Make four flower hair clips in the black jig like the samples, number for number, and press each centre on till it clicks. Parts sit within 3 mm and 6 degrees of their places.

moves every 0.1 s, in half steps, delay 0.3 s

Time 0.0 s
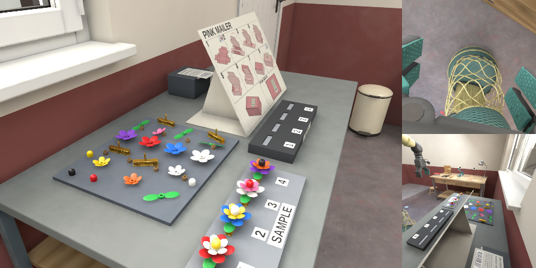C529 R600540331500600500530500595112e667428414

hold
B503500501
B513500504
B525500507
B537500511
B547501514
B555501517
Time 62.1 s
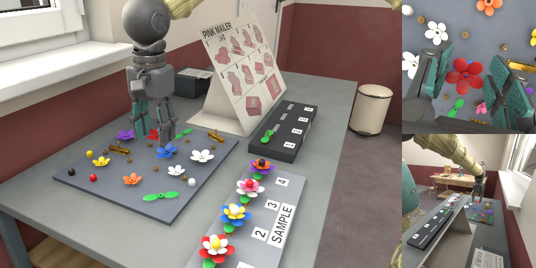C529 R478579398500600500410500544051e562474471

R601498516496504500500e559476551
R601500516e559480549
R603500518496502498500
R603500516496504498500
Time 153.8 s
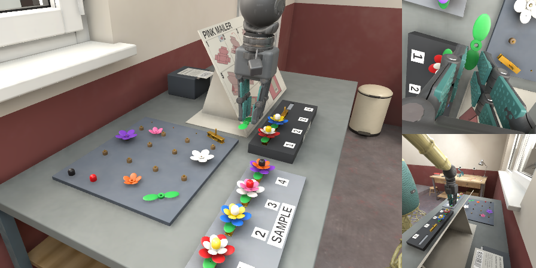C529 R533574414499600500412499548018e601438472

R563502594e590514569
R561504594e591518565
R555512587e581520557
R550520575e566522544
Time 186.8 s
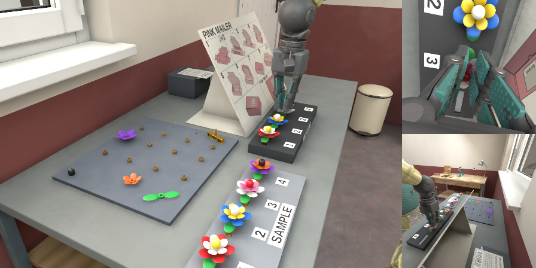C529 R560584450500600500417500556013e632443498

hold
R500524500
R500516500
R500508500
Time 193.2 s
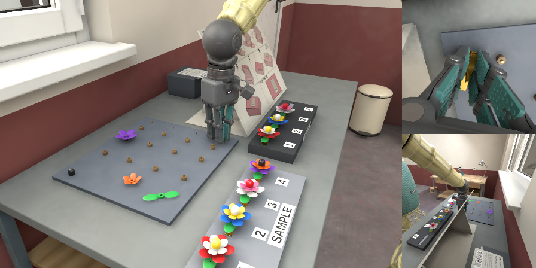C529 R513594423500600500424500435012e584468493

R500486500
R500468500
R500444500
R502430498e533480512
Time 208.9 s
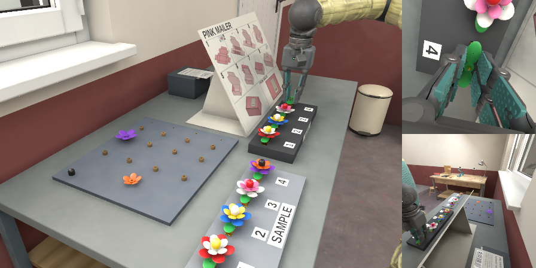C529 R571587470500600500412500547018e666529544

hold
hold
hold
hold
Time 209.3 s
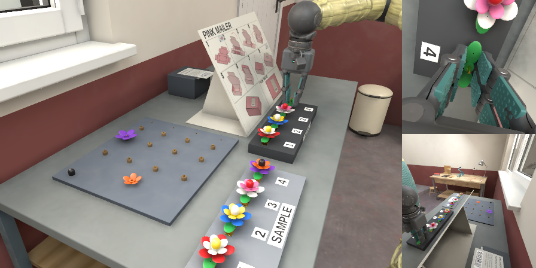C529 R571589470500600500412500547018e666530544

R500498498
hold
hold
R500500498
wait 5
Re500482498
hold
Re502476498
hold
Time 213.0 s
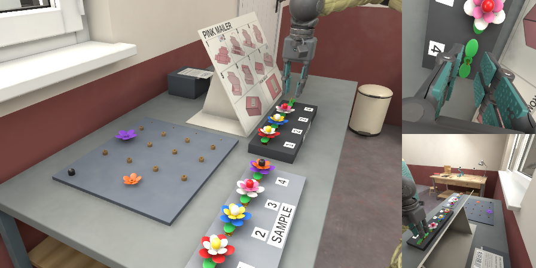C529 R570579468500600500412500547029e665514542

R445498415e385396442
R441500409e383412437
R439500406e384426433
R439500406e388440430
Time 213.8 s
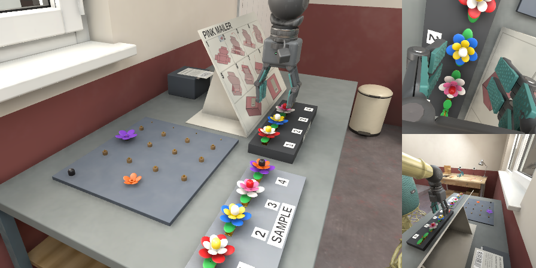C529 R549575434501600501412500547067e621470518

R407500449e419496441
R398498466e427506450
R393498486e438514463
R390500504e446520471
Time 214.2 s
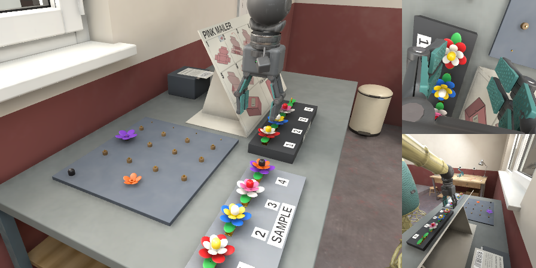C529 R534575417501600501412500547067e600464502

R389500516e451524475
R389500520e453528477
R389500522e451528475
R389500524500500502500e451528473
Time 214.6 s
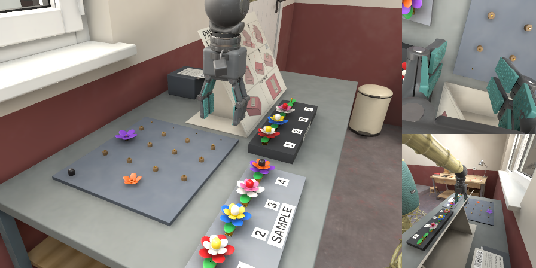C529 R512575412501600500412501547067e585466492

R389498524e452530471
R391500524e450534467
R391504524e448536465
R393512524e446540461
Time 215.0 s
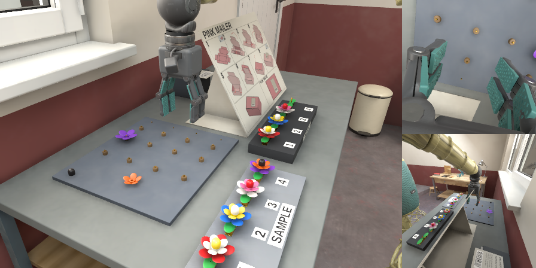C529 R488575416501600500412501547067e575472487

R405526521e450544463
R425542518e456546469
R453546513e469538482
R477540509
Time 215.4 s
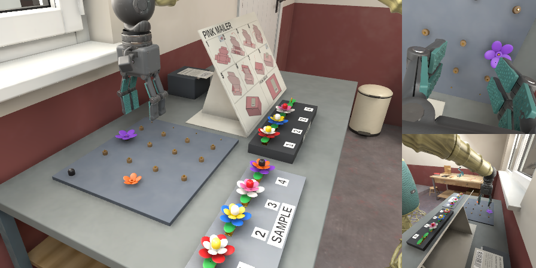C529 R465576420501600499412501547067e563481479

R492524506
hold
hold
hold
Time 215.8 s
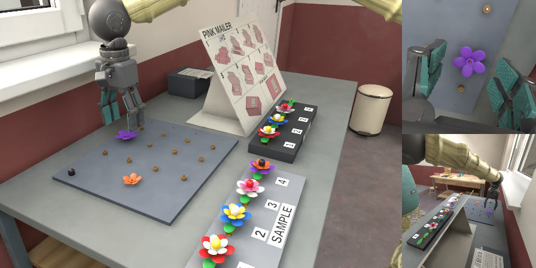C529 R454585422501600499412501547067e556489474

hold
hold
R500500502500498500500
hold
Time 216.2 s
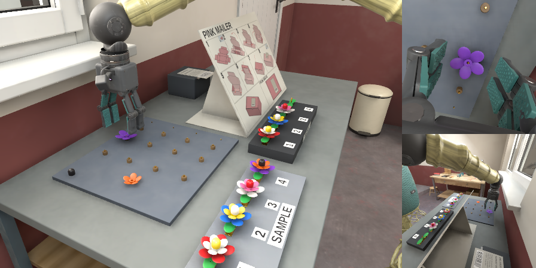C529 R454586422500600500412500547067e556489474

hold
hold
R500504498500500500494
R500512498
R500522500
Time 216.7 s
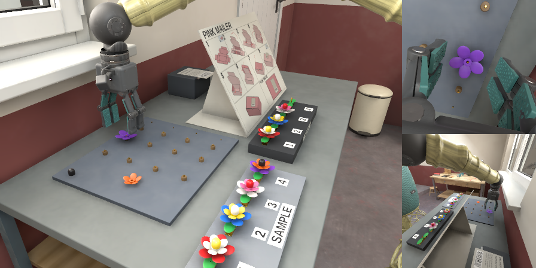C529 R454586423500600500411500546067e556490474

R500526500
R502526498
R502522498
R500512500
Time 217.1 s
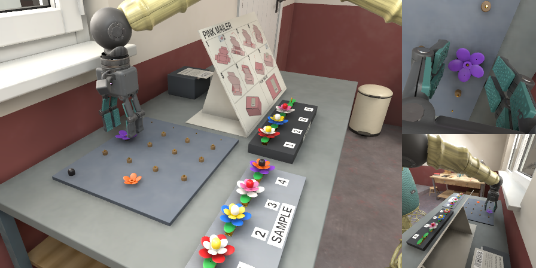C529 R454589423500600500411500546061e555491474

hold
hold
R502498498500500500489
hold
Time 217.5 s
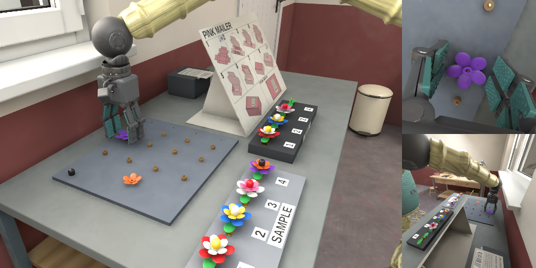C529 R454593423500600500411500546061e554492474

R500500500
hold
hold
hold
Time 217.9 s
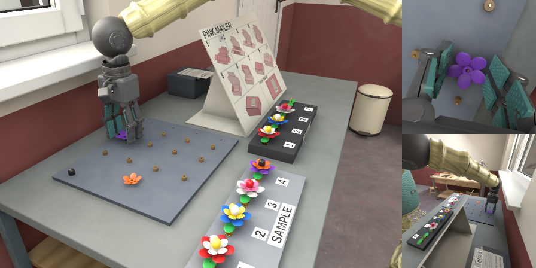C529 R454593422500600500411500546051e554492474

hold
hold
R500502498
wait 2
R500488498
R500470498e506490504
R500446500e512480505
R504434500e516472505
R516436497e522466507
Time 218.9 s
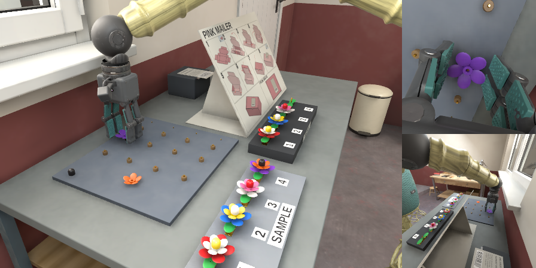C529 R454591422500600500411500546051e554492474

R535448492e527464514
R563464487e539460526
R585476483e548456535
R601488482e554458539
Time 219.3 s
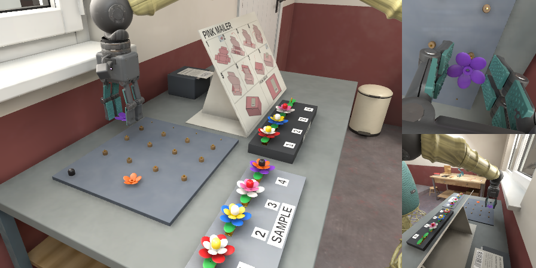C529 R456579422500600500411500546051e558486475

R605496480e554464537
R607500480e552468535
R607500480e550470533
R607500480e548470529
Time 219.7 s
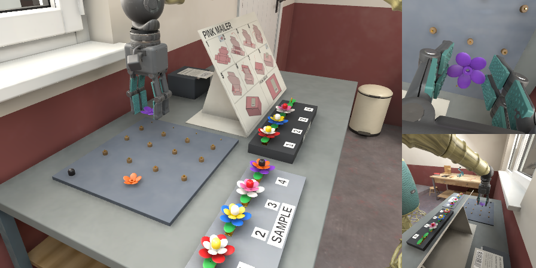C529 R475574419499600500411499546051e567477482

R607500480e547472527
R605500480e547474525
R605500484e547478525
R607500492e551480527
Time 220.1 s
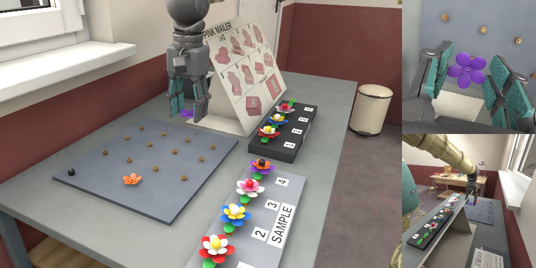C529 R497574415499600500411499546051e578470489

R608500502e556484533
R605500520e566492544
R598500537e575502554
R589500555e583512563
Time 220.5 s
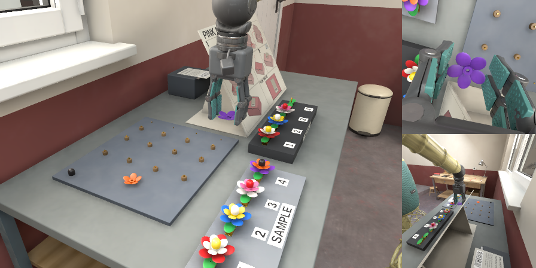C529 R520574413499600500411499546051e589464495

R580502569e590522569
R572502580e598534574
R565500586e604544574
R563500588e608554572
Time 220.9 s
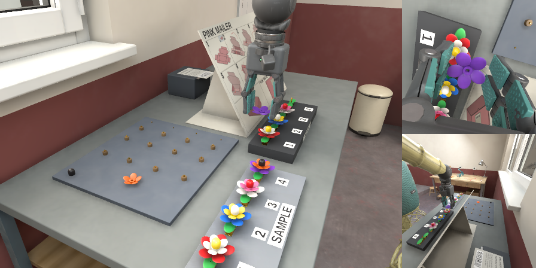C529 R540574422499600499411500546051e605464506

R563500588e612564568
R563502588e616578567
R561504588e615594562
R556514581e605604554
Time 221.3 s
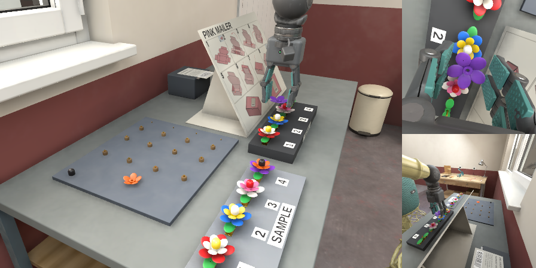C529 R554574440500600499411500546051e628474522

R546522569e588612545
R532528544e552598531
R517526523e523570519
R505518510e506534508
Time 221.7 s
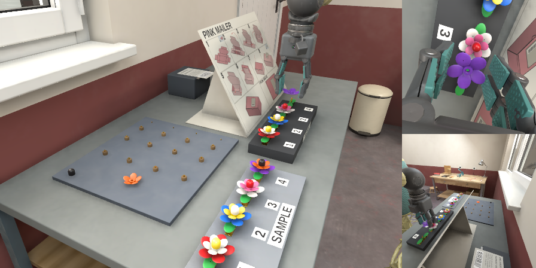C529 R567576458500600498411500546051e653494537

Re500508502
R500500500502500500500
hold
hold
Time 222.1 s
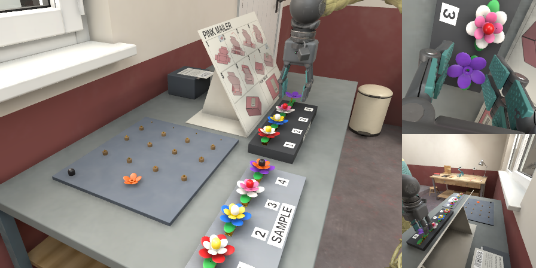C529 R570581463500600499411501546051e661511542

R500500506e506516504
R501502512e510534507
R503504520e518546509
R505504524e522548507
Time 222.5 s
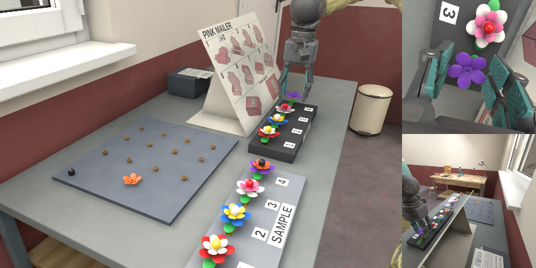C529 R570581463500600500411500546051e660511542

R503504520e516540505
R501504512e510532505
R502504504e504520502
R500506500e500512502
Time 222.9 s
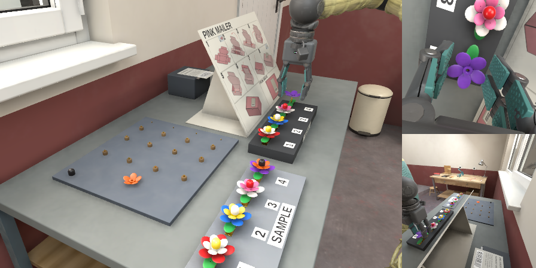C529 R571582468500600499411500547051e664520543

R500506498
R500506498
R500506500
R500508500
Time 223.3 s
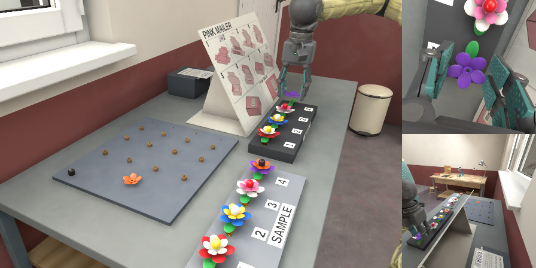C529 R571583469500600500411500546051e665525544

R500510498
R500512498
R500512500
R500510500
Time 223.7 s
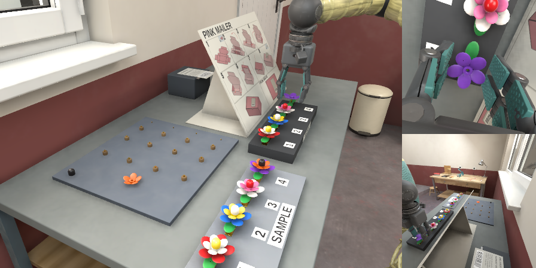C529 R571585469500600500411500546051e665525544

hold
R500500498
hold
hold
